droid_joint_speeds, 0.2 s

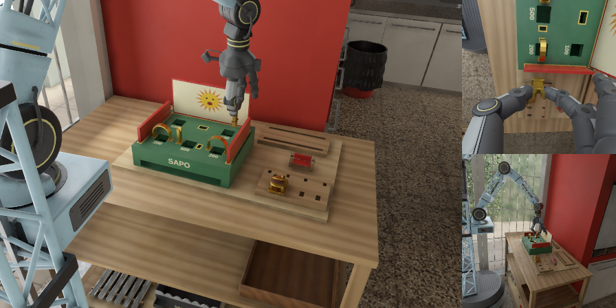R joints 10 26 -25 113 17 43 -40, 580 -299 273, 4 -1 -100, 100 -9 4, 14, tips 0 -21 175, 30 99 175, 0 17 177, -30 98 175. Torso joints 576. Camera -403 -508 777, 81 18 -56, 24 -97 4

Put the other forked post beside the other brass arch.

[-0.40, -0.14, 0.01, 0.15, -0.10, -0.04, 0.46, 1.00, 0.000, 0.000, 0.000, 0.000, 0.000, 0.000, 0.000, 0.000, 0.000, 0.000, 0.000, 0.000, 0.000]
